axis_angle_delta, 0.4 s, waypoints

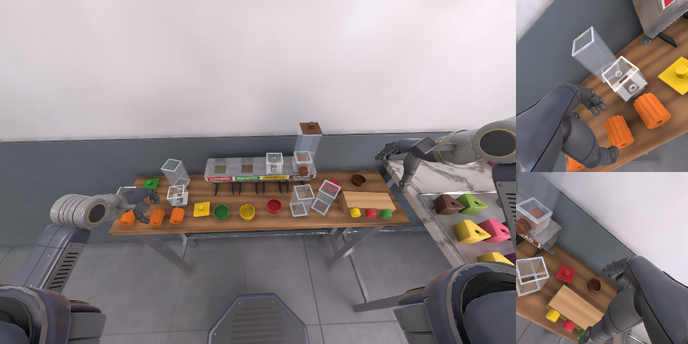R 420 -387 1045, 0 0 -100, 100 0 0, 96, tips 15 -12 123, 21 106 124, 4 106 125, -13 107 122, -28 104 102. L 427 352 869, 0 0 -100, -100 1 0, 59, tips 15 -10 124, 24 -83 125, 6 -84 125, -10 -40 66, -22 -39 60. Base. Camera 110 -4 1420, 65 -3 -76, -4 -100 0

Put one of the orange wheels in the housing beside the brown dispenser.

right position: 0.0 0.0 0.0; rotation: 0.09 -1.00 0.00 0.1
left position: -0.1 -0.1 -2.4; gripper: 5.9; thumb: 0.0 0.0 0.0; index: 0.0 0.1 0.0; middle: 0.0 0.1 0.0; ring: 0.0 0.0 0.0; little: 0.0 0.0 0.0
base: 0.0 0.0 0.0
